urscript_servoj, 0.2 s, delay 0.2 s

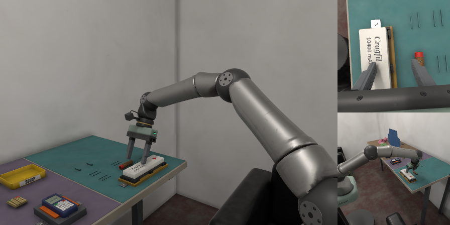R joints 38 55 36 64 -6 74 -102, 658 -136 52, -1 41 -91, 100 0 -1, 66. Torso joints 404. Base. Camera 60 512 436, 55 -80 -23, -82 -57 0
servoj([0.6654, 0.9579, 0.6324, 1.1108, -0.0980, 1.2957, -1.7730])
rq_move(103)
set_torso([0.404])
set_base([0.000, 0.000, 0.0000])

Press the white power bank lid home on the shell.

servoj([0.6647, 0.9736, 0.6282, 1.1167, -0.1013, 1.2774, -1.7787])
set_base([0.000, 0.000, 0.0001])
